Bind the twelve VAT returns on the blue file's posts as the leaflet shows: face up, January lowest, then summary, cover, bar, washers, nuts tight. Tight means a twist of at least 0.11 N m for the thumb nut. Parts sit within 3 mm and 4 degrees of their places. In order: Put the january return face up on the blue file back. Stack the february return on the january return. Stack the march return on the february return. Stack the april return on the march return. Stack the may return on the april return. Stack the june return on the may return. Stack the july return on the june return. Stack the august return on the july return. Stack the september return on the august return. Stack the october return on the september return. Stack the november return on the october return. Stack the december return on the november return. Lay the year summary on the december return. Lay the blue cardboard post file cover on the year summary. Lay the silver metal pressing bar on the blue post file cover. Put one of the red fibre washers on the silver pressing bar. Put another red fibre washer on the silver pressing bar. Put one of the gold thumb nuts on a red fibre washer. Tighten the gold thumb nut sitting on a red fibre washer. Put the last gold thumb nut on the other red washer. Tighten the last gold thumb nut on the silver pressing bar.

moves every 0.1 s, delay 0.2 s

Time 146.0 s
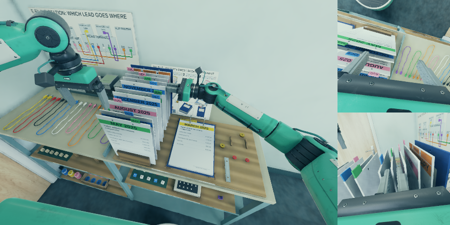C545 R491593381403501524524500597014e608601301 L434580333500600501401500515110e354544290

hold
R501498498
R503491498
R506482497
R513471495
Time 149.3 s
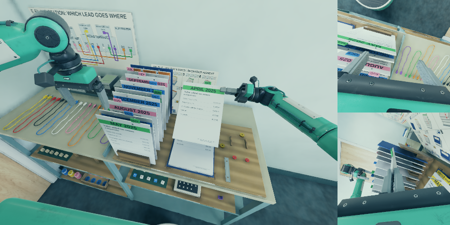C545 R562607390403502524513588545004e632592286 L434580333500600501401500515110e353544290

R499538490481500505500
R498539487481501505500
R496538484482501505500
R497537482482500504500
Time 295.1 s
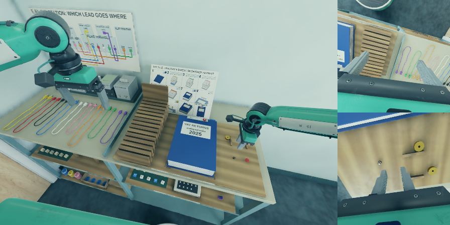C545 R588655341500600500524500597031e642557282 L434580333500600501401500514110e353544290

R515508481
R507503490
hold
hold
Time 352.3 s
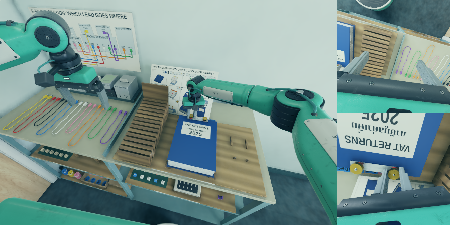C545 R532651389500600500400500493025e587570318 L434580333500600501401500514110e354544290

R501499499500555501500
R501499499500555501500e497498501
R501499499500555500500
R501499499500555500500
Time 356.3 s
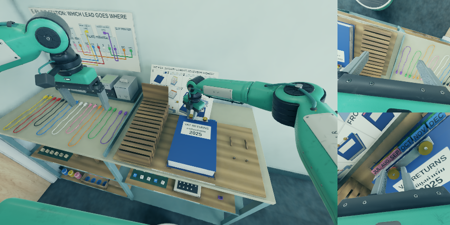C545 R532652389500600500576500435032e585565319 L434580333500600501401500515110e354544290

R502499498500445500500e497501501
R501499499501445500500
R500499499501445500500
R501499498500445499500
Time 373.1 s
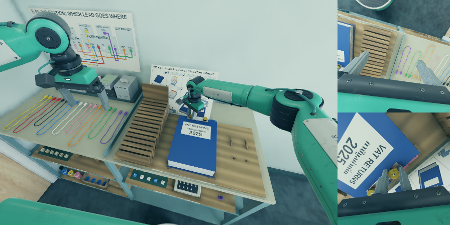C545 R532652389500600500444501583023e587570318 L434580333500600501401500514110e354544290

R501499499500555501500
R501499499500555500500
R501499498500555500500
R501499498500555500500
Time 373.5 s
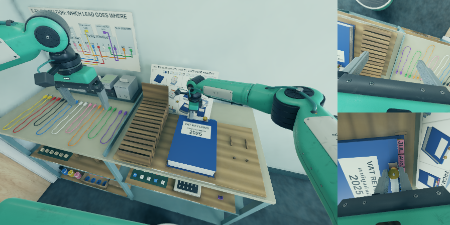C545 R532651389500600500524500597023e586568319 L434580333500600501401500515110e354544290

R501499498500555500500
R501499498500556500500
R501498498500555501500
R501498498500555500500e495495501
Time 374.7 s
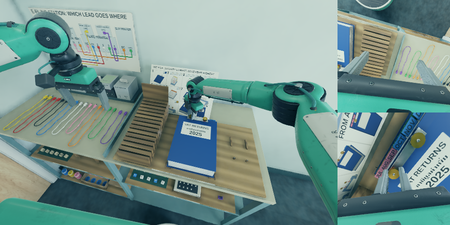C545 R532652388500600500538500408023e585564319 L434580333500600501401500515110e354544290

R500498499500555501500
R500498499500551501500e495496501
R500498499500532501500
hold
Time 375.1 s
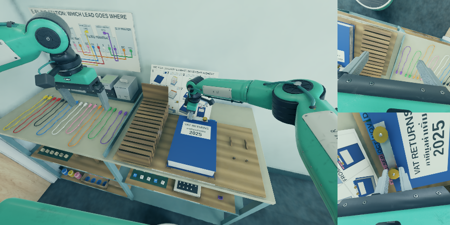C545 R532652389500600500458500409023e584563319 L434580333500600501401500514110e354544290

R500498499500502500500
hold
hold
R500498499500499501510
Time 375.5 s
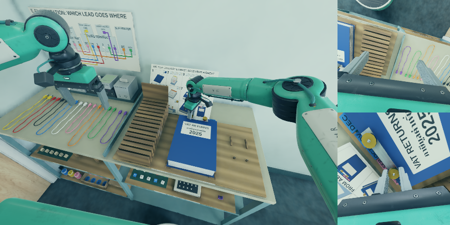C545 R532652389501600500441500419023e583561319 L434579333500600501401500514110e354544290

R500498499501499501509
hold
R502499499500500500500
R502499498500496500500
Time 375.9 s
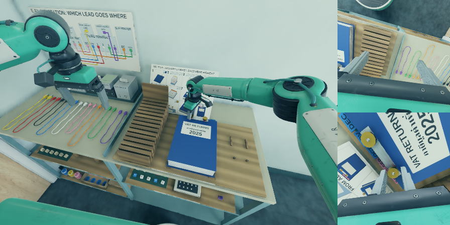C545 R532651389500600500441500419032e584561319 L434579333500600501401500515110e354544290

R501499498500478500500
R501499499500459499500
R501500499500450499500
R501499498500448500500
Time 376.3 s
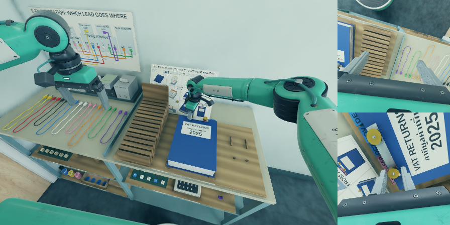C545 R532651389500600500461500408032e584561319 L434579333500600501401500514110e354544290

R502499498500448500500
R501499499500449500500
R500499499501449500500
R500499499501448500500
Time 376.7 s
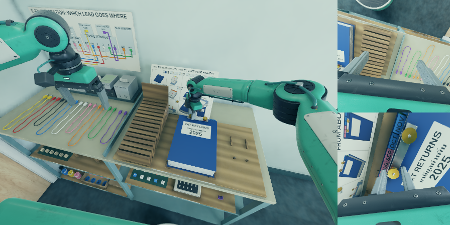C545 R532651389500600500537500407032e585563319 L434579333500600501401500515110e354544290

R501499498500448500500
R501499498500448500500
R501499499501448500500e497501501
R501499499501452500500
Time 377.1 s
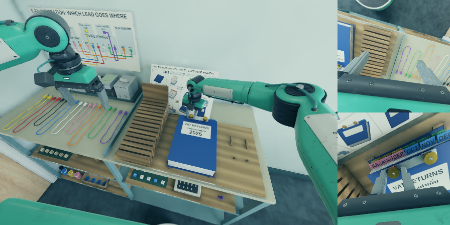C545 R532651389500600500592500461032e586565319 L434579333500600501401500515110e354544290

R501499499500471500500
R501500498500490500500
hold
R501498499500500500468
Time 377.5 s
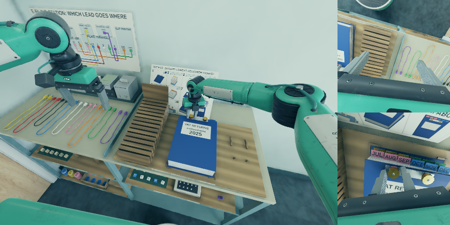C545 R532652389500600500599500515032e586566319 L434580333500600501401500514110e354544290

hold
hold
hold
R501499499500504500500
R501499499500521500500
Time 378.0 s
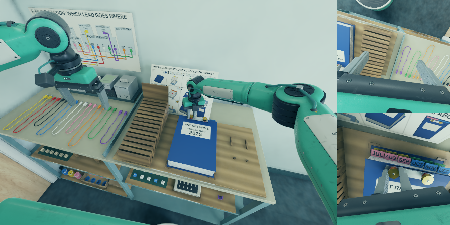C545 R532652389500600500599500516023e586566319 L434580333500600501401500514110e354544290

R501499499500539500500
R501499499500548500500
R501499499500549500500
R501499499500549500500
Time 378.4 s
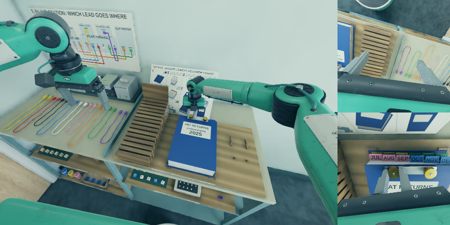C545 R532652389500600500599500485023e586566319 L434580333500600501401500515110e354544290

R501499499500550501500
R501499499500550501500
R501499499500549500500
R501498499500549500500
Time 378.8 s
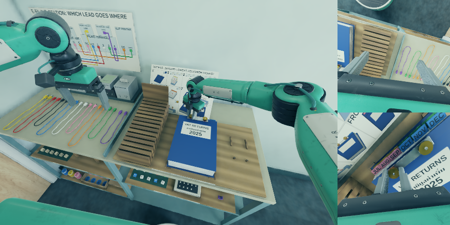C545 R532652389500600500562500422023e585565319 L434580333500600501401500514110e354544290

R501498499500546500500
R501498499500529500500
hold
hold
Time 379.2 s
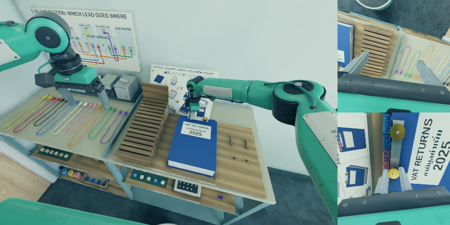C545 R532652389500600500494500400023e585563319 L434580333500600501401500515110e354544290

hold
R501498499500511500500
R501498499500520500500
R501498499501515500500
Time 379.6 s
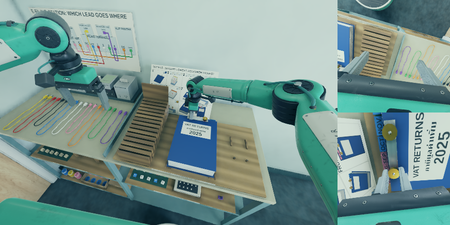C545 R532652389500600500486500401023e585563319 L434580333500600501401500515110e354544290

R501498499501506500500
hold
hold
R501498499500502500511
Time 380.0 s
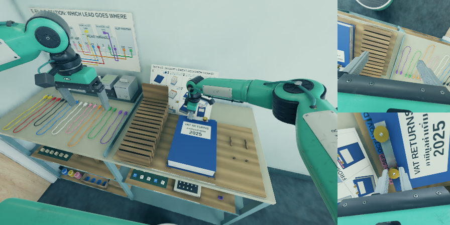C545 R532652389500600500468500405024e584563319 L434580333500600501401500515110e354544290

hold
hold
R500500498
R500496498
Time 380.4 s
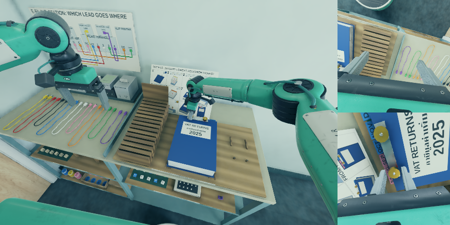C545 R532652389500600500466500406034e584563319 L434580333500600501401500515110e354544290

R501488498
R502475495500498501500e505483498
R503463488500496501503e512473496
R506459478500492500510e522473492
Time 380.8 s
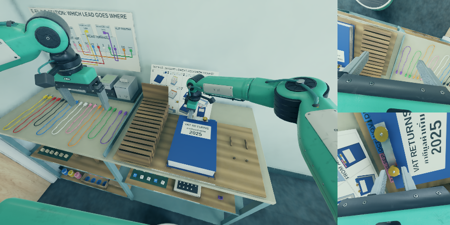C545 R532648388500600500466500406034e585561319 L434580333500600501401500514110e354544290

R509464466500487500500e530474488
R511470457500484500508
R511472454499483500500
R510474456499484500506
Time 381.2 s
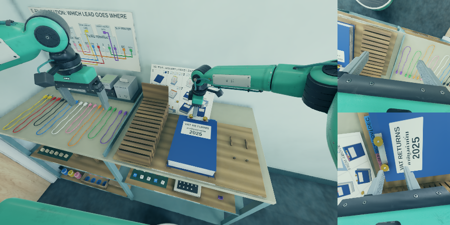C545 R535632378500600501481501402052e595548315 L434580333500600501401500515110e354544290

R509476461499485500500
R507481469499488499500
R505487479499492500500
R504493488499496500500
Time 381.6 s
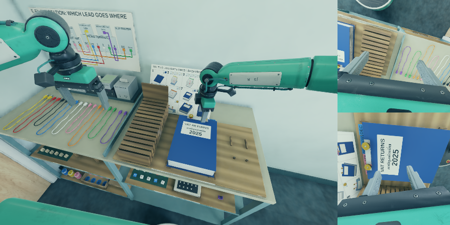C545 R539621360500600501504501400058e608539308 L434580333500600501401500515110e354544290

R502498494
R501500498500500500500
hold
hold
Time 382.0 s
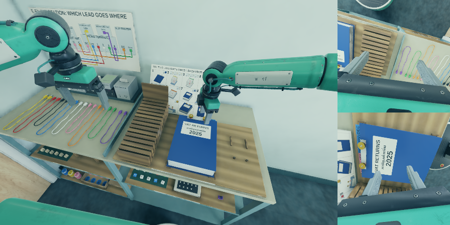C545 R540619356500600500509500400058e612536305 L434580333500600501401500514110e354544290

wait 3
R502499499
hold
R501499498
hold
hold
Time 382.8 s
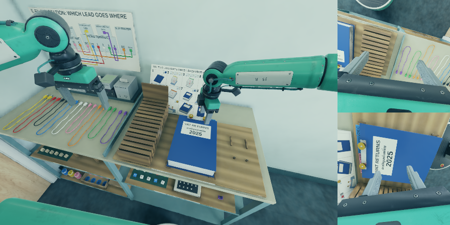C545 R540619356500600500509500400058e612536305 L434580333500600501401500515110e354544290

hold
hold
hold
hold
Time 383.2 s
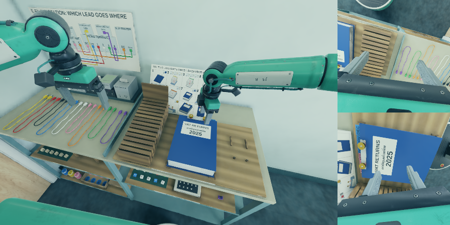C545 R540619356500600500509500400058e612536305 L434580333500600501401500515110e354544290

hold
hold
hold
hold
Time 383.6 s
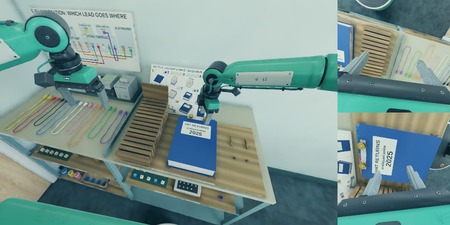C545 R540619356500600500509500400058e612536305 L434580333500600501401500515110e354544290

done
